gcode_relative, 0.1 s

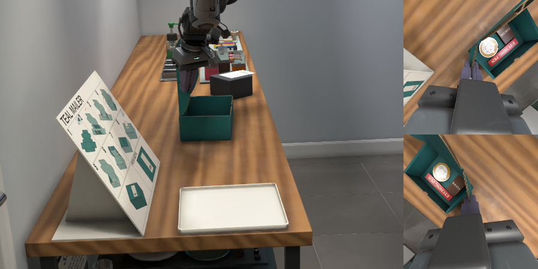R 148 -128 179, 23 42 -88, 87 -49 0, 2. L 120 165 175, 25 -28 -93, -72 -69 1, 6. Base. Camera -267 1850 607, 19 -93 -32, -98 -19 -5

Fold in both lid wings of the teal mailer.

T1 G91 G1 X-5.9 Y3.9 Z-0.6 A0.2 B-0.6 C-6.1 S0.0
T2 G91 G1 X-3.9 Y-4.2 Z-0.6 A0.0 B-0.4 C5.8 S0.1
